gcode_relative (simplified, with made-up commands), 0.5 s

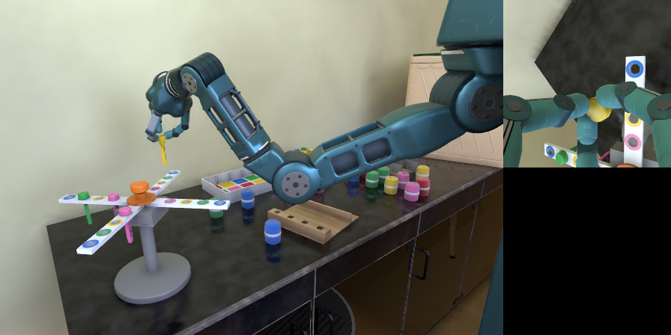R 502 484 314, 60 20 -78, -74 -26 -63, 12, tips 0 -7 146, 16 9 151, -16 9 151. Base. Camera -291 598 475, 87 -39 -32, -42 -91 -4

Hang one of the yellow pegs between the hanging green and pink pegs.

G91 G1 X-55.7 Y113.9 Z3.0 A0.1 B-0.2 C8.9 S0.0
